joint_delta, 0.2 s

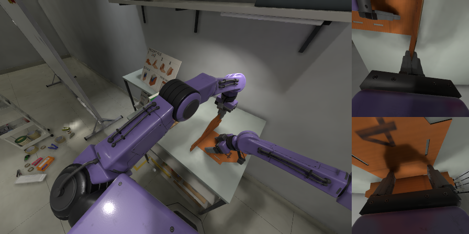R joints 93 28 69 98 -72 -41 0, 504 46 819, 14 57 -81, -97 24 0, 85. L joints 117 -16 6 45 26 -85 23, 642 70 913, 0 -1 -100, 31 95 0, 5. Torso joints 679. Base. Camera 114 42 1395, 58 36 -73, 53 -85 0

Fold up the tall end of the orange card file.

R486493501483517492481500 L495500534495466493359495
